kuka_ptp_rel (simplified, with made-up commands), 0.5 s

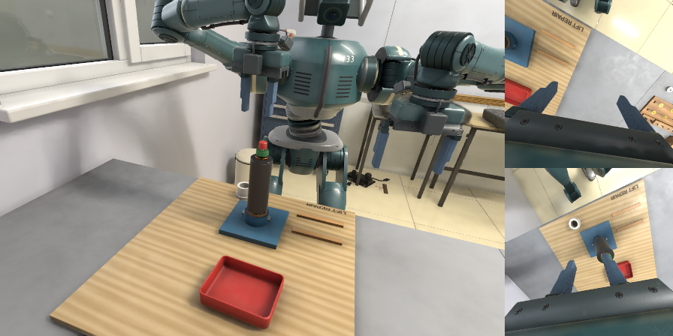R joints 119 43 -97 102 -66 98 -98, 426 -181 293, -1 0 -100, 38 92 0, 49. L joints 103 29 -91 84 -79 97 -125, 510 132 230, 0 0 -100, 0 100 0, 110. Torso joints 342. Base. Camera 1045 -143 456, -89 -6 -45, -10 99 7

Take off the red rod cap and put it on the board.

R: PTP_REL {A1 -2.29, A2 -7.07, A3 -3.33, A4 -9.80, A5 -1.70, A6 -3.26, A7 10.35}
R: GRIP(44.4)
